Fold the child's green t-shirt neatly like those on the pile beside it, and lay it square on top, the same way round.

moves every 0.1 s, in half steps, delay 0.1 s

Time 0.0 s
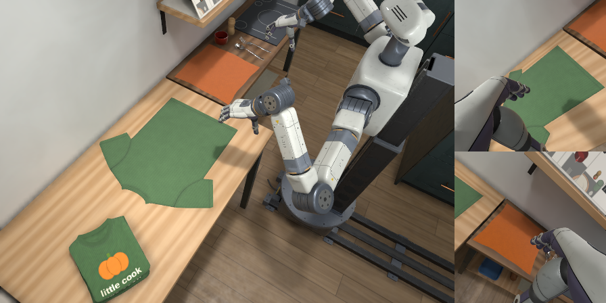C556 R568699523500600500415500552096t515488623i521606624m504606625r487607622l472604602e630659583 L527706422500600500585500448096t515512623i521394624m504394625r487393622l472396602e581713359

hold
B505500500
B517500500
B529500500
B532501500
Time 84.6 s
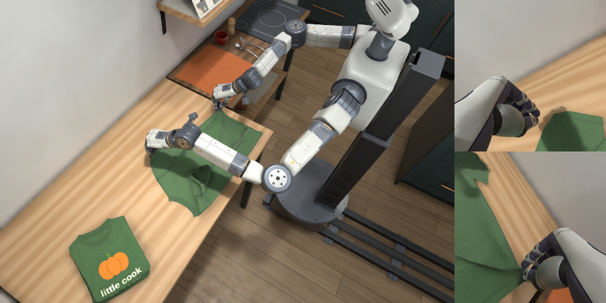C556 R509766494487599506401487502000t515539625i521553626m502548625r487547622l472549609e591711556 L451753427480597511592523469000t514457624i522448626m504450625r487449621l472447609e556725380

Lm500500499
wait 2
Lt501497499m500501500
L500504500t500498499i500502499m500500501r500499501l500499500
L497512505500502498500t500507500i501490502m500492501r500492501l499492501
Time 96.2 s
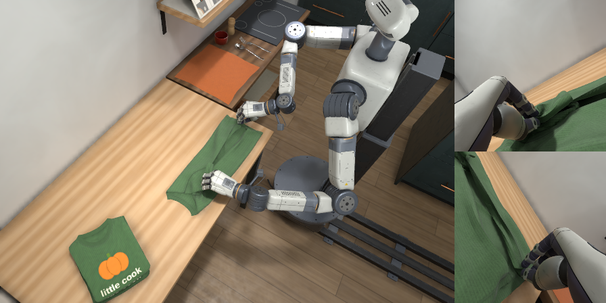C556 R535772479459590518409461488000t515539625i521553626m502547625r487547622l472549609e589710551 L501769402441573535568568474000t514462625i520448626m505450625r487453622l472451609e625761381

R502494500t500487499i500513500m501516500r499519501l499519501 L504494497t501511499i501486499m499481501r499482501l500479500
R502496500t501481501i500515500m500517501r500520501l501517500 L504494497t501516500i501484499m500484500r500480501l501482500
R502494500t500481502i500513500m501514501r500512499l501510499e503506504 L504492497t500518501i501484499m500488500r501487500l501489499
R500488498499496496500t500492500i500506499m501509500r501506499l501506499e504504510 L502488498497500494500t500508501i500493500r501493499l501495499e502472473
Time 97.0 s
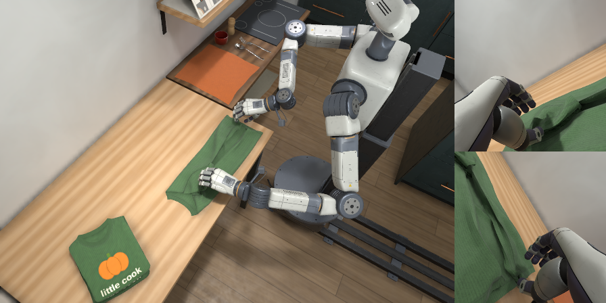C556 R536768479464592516407466484032t515523624i521570626m504570625r488570622l472573609e590710555 L502765401447578532574561472032t515477624i521430625m504430625r487429622l472428609e625751373

R492466501497484480500e509504529 L494468499483498472500e460440456
R488464504496482476500e504476524 L489466498483498468500e448458468
R487462504498482476500 L487466496482498466500e439460474
R485462505498482476500 L483468495482498466500e431456477
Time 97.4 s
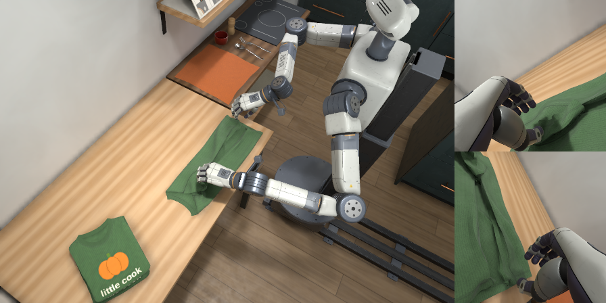C556 R534760479478597510406481472031t515523624i521570626m504570625r488570622l472573609e592707561 L501758400466592521585539466032t515476624i521430625m504430625r487429622l472428609e614737362

R485464505498482476500 L481470495482498466500e424460484
R483464509496482478500 L479470493483498468500e425460488
R483466509496482478500 L479472493483500470500e427446488
R483470507499484480500 L481476495486500474500
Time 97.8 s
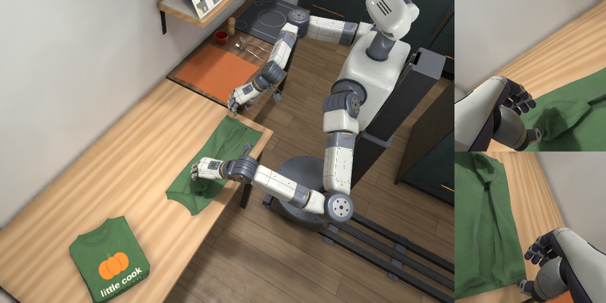C556 R532753480493600506408496460031t515523624i521570626m504570625r488570622l472573609e592701563 L498752398488599508592514463032t515476624i521430625m504430625r487429622l472428609e599727359

R485472505499486482500 L481478497486500476500
R487478504497488484500 L485482496488498478500
R488484504498490488500 L487486496489498482500
R492490503499494494500 L491492497
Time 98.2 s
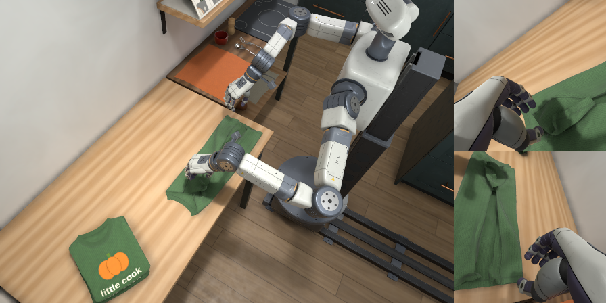C556 R529748481505600505413507451031t515523624i521570626m504570625r488570622l472573609e591699561 L495748397505600499593495464032t515476624i521430625m504430625r487429622l472428609e588718359

hold
hold
hold
hold
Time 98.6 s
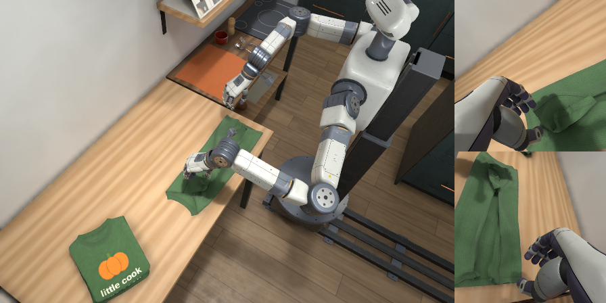C556 R528747481507600505414508449031t515523624i521570626m504570625r488570622l472573609e591699561 L495747397508600497593492464032t515476624i521430625m504430625r487429622l472428609e587717359

L496508513500498502500t500490500i500511500m500511500r500511500l500505500
L492516524503496506500t501493499i500504499m500502499r500506500l500506500
L489522534503494508500t500497500i500504500m500504500l500504500
L488528538504492510500t500497500i500504500m500504500r500504500l500505500
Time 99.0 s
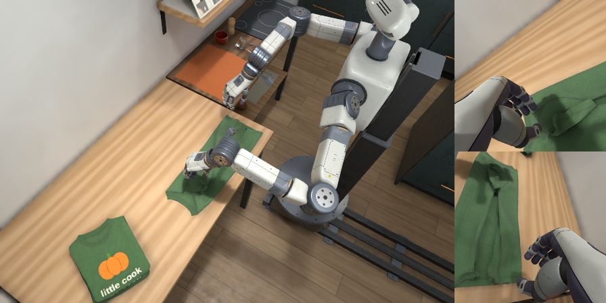C556 R528747481507600505414508449031t515523624i521570626m504570625r488570622l472573609e591699561 L494748399506600498594494465019t515470624i521437625m504436625r487436622l472432609e586717359

L487534543502492512500i500504500m500504500l500505500e497516505
L487538541502490512500i500504500m500504500e495518507
L484544539504490512500t500495499i500503499m500502499e497512505
L486546537504490513500t501486496i499508498m500504499e496502503
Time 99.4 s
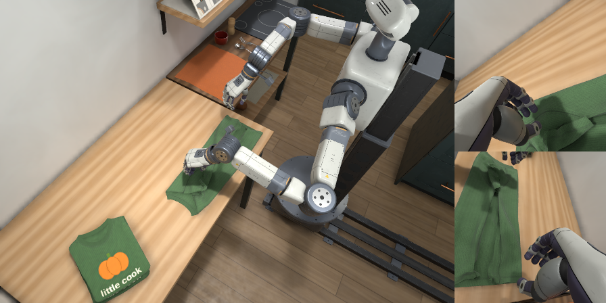C556 R528747481506600505414508449031t515523624i521570626m504570625r488570622l472573609e591698561 L490756408498600500596502472013t515467624i521440625m504439625r487440622l472438609e585719360

L487548531504490513500t500498500i500501500m500501500
L490544524504492512500t500495498i500503499m500502499
L491538520504494510500t499507502i500496501m500499501
L492532515501494508500
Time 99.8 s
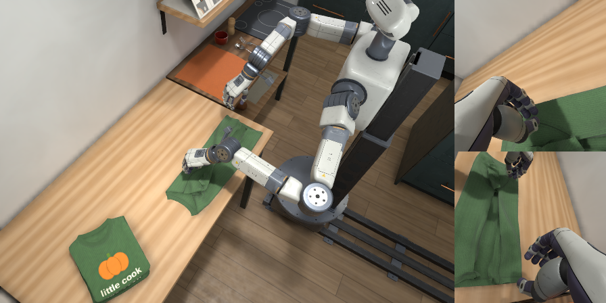C556 R528747481507600505414508449031t515523624i521570626m504570625r488570622l472573609e591698561 L488765414489599502597511478002t516460622i521444624m504442624r487440622l472438609e584720360

L501522506501496504500
L513510496
L521504490
L527504489
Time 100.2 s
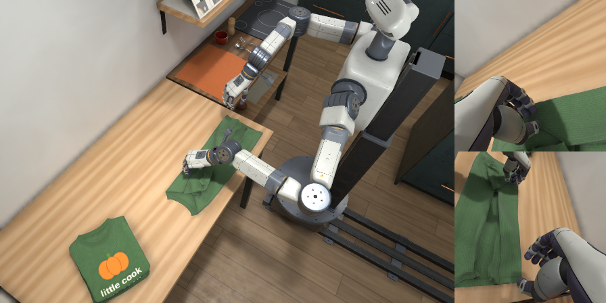C556 R528747481507600505414508449031t515523624i521570626m504570625r488570622l472573609e591698561 L488769416487599503597514480010t515466624i521441625m504441626r487440622l472438609e585722360

L529504489
L531504489
L533504488
L534504486
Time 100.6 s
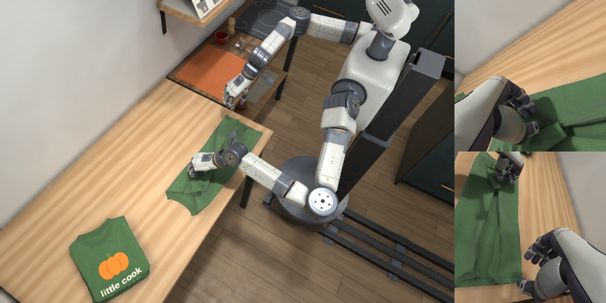C556 R528747481507600505414508449031t515523624i521570626m504570625r488570622l472573609e591699561 L494770413487599503597514480010t515466624i521441625m504441626r487440622l472438609e594726360

L536504486e542510495
L538504486
L536504488e545524503
L536504488e546536510
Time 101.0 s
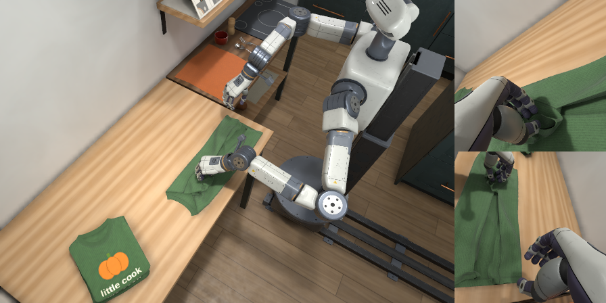C556 R528747481507600505414508449031t515523624i521570626m504570625r488570622l472573609e591699561 L502771410487599503597514480010t515466624i521441625m504441626r487440622l472438609e603730359

L533502488e542528509
L533502488
L531502489
L527502489e534518509
